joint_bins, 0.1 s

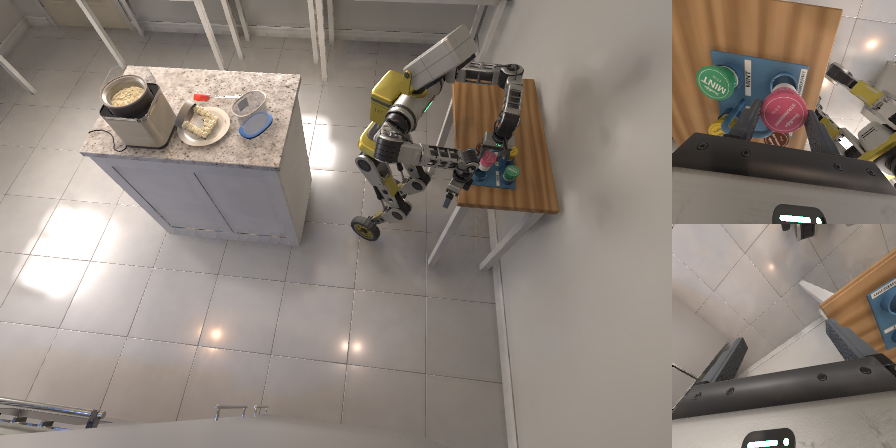R joints -22 134 27 115 126 -72 38, 377 -273 1013, 0 0 -100, 0 100 0, 110. L joints 100 13 -86 88 -80 96 6, 427 -4 987, 0 0 -100, -94 -34 0, 60. Torso joints 355. Base. Camera 445 -1120 2204, -28 36 -89, 83 56 -4

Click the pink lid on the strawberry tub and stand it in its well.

128 128 128 128 128 128 128 255 126 129 127 130 126 126 129 106 128 128 128 128
